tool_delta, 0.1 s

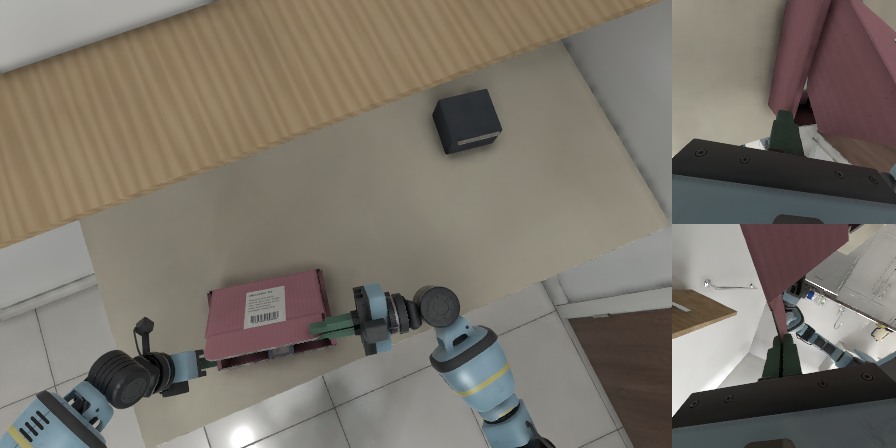R -26 834 21, -98 -1 -21, 16 60 -79, 2. L -241 981 -35, 45 89 9, 87 -46 18, 0. Base. Camera 1069, 1 97 24, 100 -1 0

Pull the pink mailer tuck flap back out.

R502500500500503502499 L474512474513507509501 B500500500
